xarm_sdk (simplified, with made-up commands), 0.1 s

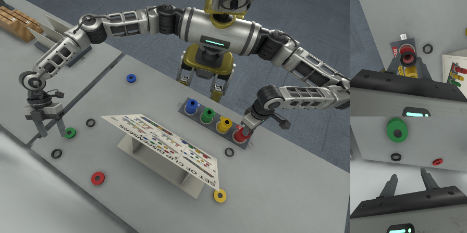R 616 -507 117, 60 23 -77, -35 94 0, 62. L 357 244 119, 13 16 -98, 77 -63 0, 40. Base. Camera 669 -12 744, -40 -9 -91, -30 95 4
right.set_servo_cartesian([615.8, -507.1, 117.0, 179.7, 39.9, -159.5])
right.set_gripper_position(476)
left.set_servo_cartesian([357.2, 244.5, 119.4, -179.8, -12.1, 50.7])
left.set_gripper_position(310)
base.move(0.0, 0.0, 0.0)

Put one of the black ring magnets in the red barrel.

right.set_servo_cartesian([648.2, -517.5, 105.7, 180.2, 42.1, -168.2])
left.set_servo_cartesian([357.5, 244.7, 119.3, -179.8, -12.1, 50.7])
left.set_gripper_position(234)
